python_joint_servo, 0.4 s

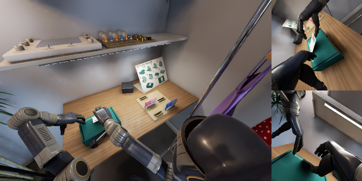R joints -38 1 7 111 -32 -38 34, 515 -12 154, 65 19 -74, 74 10 67, 39, tips 15 19 124, 21 73 125, 4 73 125, -13 73 121, -28 75 109. L joints -19 47 35 79 9 -111 -89, 545 136 117, 13 10 -99, -16 98 8, 96, tips 15 12 123, 21 -106 124, 4 -106 125, -13 -107 122, -28 -104 103. Torso joints 580. Base. Camera 106 -44 651, 66 -40 -64, -52 -86 0
right.servo_j([-0.664, 0.017, 0.118, 1.937, -0.551, -0.655, 0.586])
right.gripper.move(0.039)
right.move_thumb(0.015, 0.019, 0.124)
right.move_index(0.021, 0.073, 0.125)
right.move_middle(0.004, 0.073, 0.125)
right.move_ring(-0.013, 0.073, 0.121)
right.move_little(-0.028, 0.075, 0.109)
left.servo_j([-0.331, 0.813, 0.609, 1.376, 0.150, -1.944, -1.550])
left.gripper.move(0.096)
left.move_thumb(0.015, 0.012, 0.123)
left.move_index(0.021, -0.106, 0.124)
left.move_middle(0.004, -0.106, 0.125)
left.move_ring(-0.013, -0.107, 0.122)
left.move_little(-0.028, -0.104, 0.103)
torso.move(0.580)
base.move(0.000, 0.000, 0.000)

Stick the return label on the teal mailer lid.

right.servo_j([-0.652, -0.152, 0.039, 1.819, -1.403, -0.407, 1.420])
right.gripper.move(0.038)
right.move_index(0.021, 0.072, 0.125)
right.move_middle(0.004, 0.072, 0.125)
right.move_ring(-0.012, 0.072, 0.122)
left.servo_j([-0.371, 0.812, 0.600, 1.372, 0.148, -1.917, -1.512])
left.move_thumb(0.015, 0.013, 0.123)
left.move_index(0.022, -0.106, 0.124)
left.move_middle(0.004, -0.106, 0.126)
left.move_little(-0.028, -0.105, 0.102)
